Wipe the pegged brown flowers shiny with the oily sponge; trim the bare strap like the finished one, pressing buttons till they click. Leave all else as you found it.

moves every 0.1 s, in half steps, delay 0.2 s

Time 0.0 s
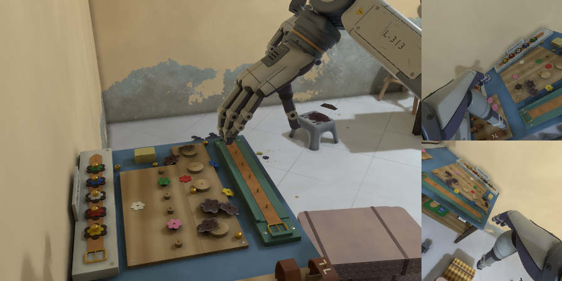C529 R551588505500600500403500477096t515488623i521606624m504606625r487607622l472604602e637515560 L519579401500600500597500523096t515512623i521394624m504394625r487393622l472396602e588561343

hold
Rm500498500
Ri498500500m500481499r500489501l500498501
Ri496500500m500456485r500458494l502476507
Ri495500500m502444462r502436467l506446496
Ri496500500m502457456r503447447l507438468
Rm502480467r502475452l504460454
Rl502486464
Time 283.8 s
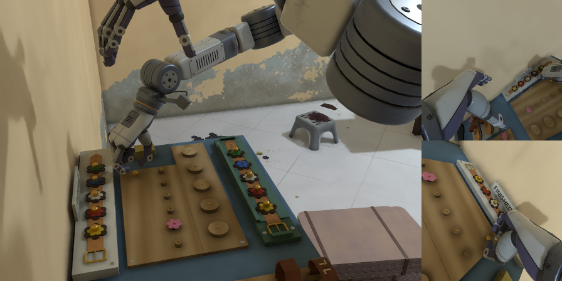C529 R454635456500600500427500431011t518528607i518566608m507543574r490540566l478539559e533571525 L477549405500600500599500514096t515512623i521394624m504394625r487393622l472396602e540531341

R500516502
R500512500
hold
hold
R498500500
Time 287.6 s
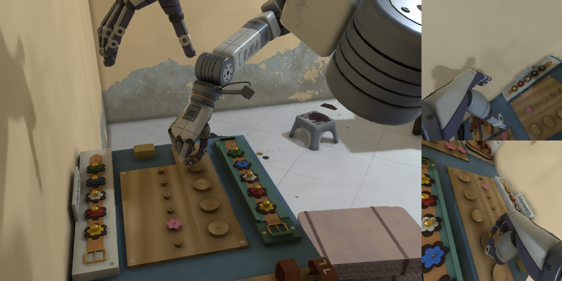C529 R491633460499600500443500418002t518534606i518557608m507544564r490542558l478541552e548568546 L477549405500600500599500514096t515512623i521394624m504394625r487393622l472396602e540531341

R578500509498486500500
R560500506500490500500
R544502505500492498500
R528504503
R518506501
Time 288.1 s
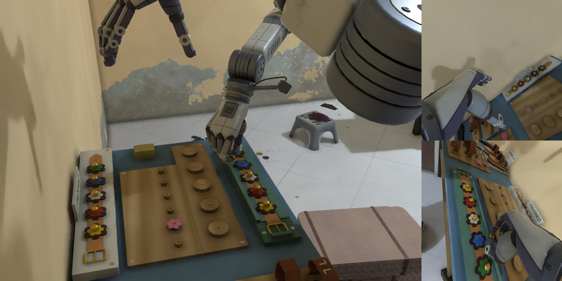C529 R512632462499600500453499411002t518534606i518557608m507544564r490542558l478541552e558564556 L477549405500600500599500514096t515512623i521394624m504394625r487393622l472396602e540531341

hold
R502502500
hold
hold
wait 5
R502502500
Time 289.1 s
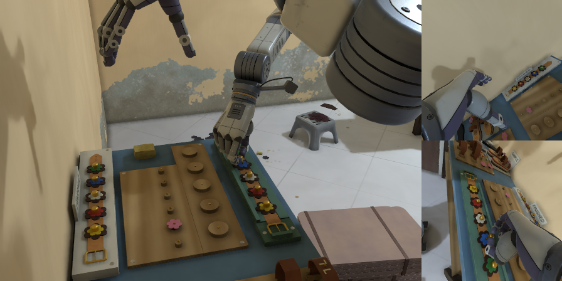C529 R514633463500600500454500411002t518534606i518557608m507544564r490542558l478541552e559564556 L477549405500600500599500514096t515512623i521394624m504394625r487393622l472396602e540531341

R506502503
R508502503
R508504503
R506506503
hold
R500504500
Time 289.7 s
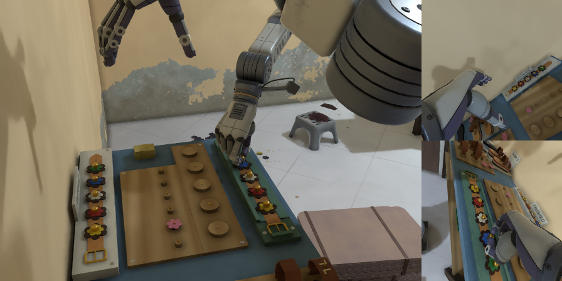C529 R516634463500600500454500411002t518534606i518557608m507544564r490542558l478541552e560564557 L477549405500600500599500514096t515512623i521394624m504394625r487393622l472396602e540531341

R500504500
R500504500
R500504500
R500506500
R500506500
